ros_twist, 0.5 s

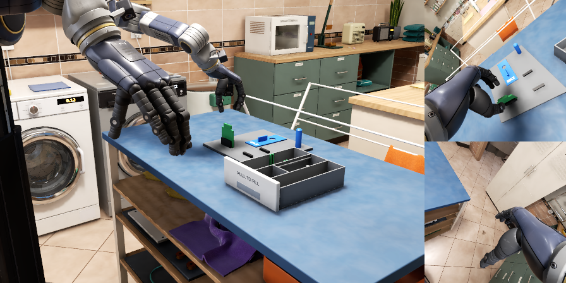R 376 -332 276, 0 1 -100, 94 -34 0, 96, tips 15 -12 123, 21 106 124, 4 106 125, -13 107 122, -28 104 102. L 445 370 142, 0 0 -100, -77 -64 0, 41, tips 15 -18 125, 24 -74 125, 6 -75 125, -10 -41 67, -21 -39 60. Base. Camera 528 -888 463, -10 94 -32, 99 10 -1

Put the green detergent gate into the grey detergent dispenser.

right_twist: {linear: {x: 0.001, y: 0.000, z: 0.000}, angular: {x: 0.00, y: 0.00, z: 0.00}}
right_gripper: {position: 0.096}
right_thumb: {thumb_x: 0.000, thumb_y: 0.000, thumb_z: 0.000}
right_index: {index_x: 0.000, index_y: 0.000, index_z: 0.000}
right_middle: {middle_x: 0.000, middle_y: 0.000, middle_z: 0.000}
right_ring: {ring_x: 0.000, ring_y: 0.000, ring_z: 0.000}
right_little: {little_x: 0.000, little_y: 0.000, little_z: 0.000}
left_twist: {linear: {x: -0.008, y: 0.035, z: -0.029}, angular: {x: 0.00, y: 0.00, z: 0.00}}
left_gripper: {position: 0.041}
left_thumb: {thumb_x: 0.000, thumb_y: 0.000, thumb_z: 0.000}
left_index: {index_x: 0.000, index_y: 0.000, index_z: 0.000}
left_middle: {middle_x: 0.000, middle_y: 0.000, middle_z: 0.000}
left_ring: {ring_x: 0.000, ring_y: 0.000, ring_z: 0.000}
left_little: {little_x: 0.000, little_y: 0.000, little_z: 0.000}
cmd_vel: {linear: {x: 0.000, y: 0.000}, angular: {z: 0.000}}
